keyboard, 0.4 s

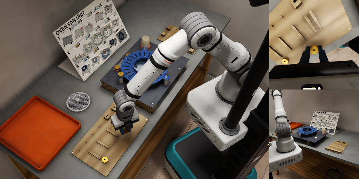R -39 1104 632, 0 100 0, 90 0 43, 24. Base. Camera 1170, 0 79 61, 100 0 0

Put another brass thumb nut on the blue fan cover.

> d14 r39 w68 q16 x10
